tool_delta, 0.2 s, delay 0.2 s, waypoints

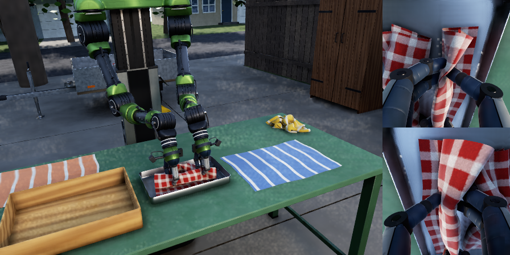R -104 629 972, -2 100 5, -38 -5 92, 10, tips 0 -14 145, 12 13 146, -12 13 146. L 17 625 1020, -1 100 4, 38 4 -92, 0, tips 0 6 143, 12 -8 145, -12 -8 145. Base. Camera 673, -2 39 92, 100 5 0

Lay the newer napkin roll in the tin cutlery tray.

R501498514493500500490t500509496i500493497m500493497 L500502514505500500501t500495498i500505498m500505498 B500499500
